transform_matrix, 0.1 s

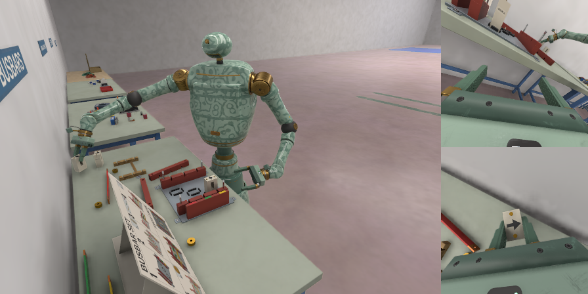R 581 -610 939, 60 2 -80, 3 -100 0, 31. L 327 206 826, 58 -81 -7, -76 -57 33, 110. Base. Camera 1362 511 1532, -84 -33 -43, -36 93 -2
right matrix: 0.800 0.032 0.599 0.581 0.027 -0.999 0.018 -0.610 0.599 0.002 -0.801 0.939; gripper: 0.031
left matrix: 0.305 -0.755 0.580 0.327 0.136 -0.568 -0.811 0.206 0.943 0.327 -0.070 0.826; gripper: 0.110
base: 0.000 0.000 0.000

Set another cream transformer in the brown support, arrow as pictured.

right matrix: 0.801 -0.003 0.599 0.580 -0.002 -1.000 -0.003 -0.609 0.599 0.001 -0.801 0.983; gripper: 0.021
left matrix: 0.305 -0.755 0.580 0.327 0.137 -0.568 -0.811 0.206 0.942 0.327 -0.070 0.826
